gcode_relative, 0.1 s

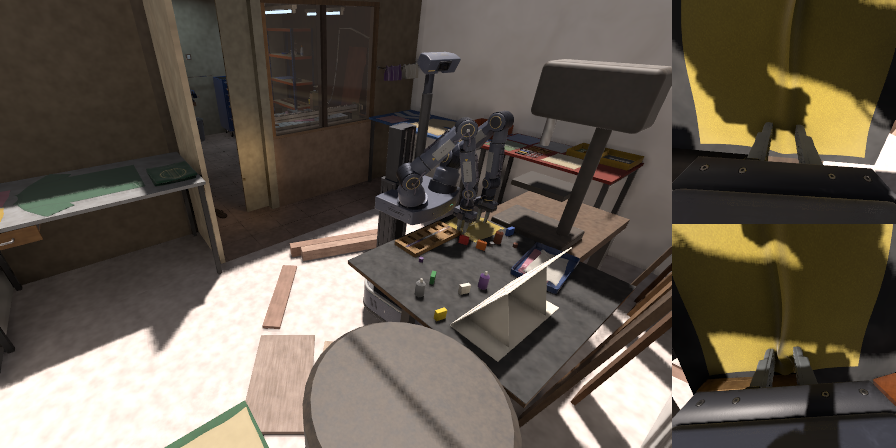R 301 -15 816, 0 0 -100, 100 -10 0, 25. L 319 171 816, 0 0 -100, -100 10 0, 31. Base. Camera 989 -1538 1759, -64 58 -51, 67 74 0

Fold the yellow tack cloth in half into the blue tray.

T1 G91 G1 X0.0 Y0.0 Z0.0 A0.0 B0.0 C0.0 S20.3
T2 G91 G1 X0.0 Y0.0 Z0.0 A0.0 B0.0 C0.0 S21.0
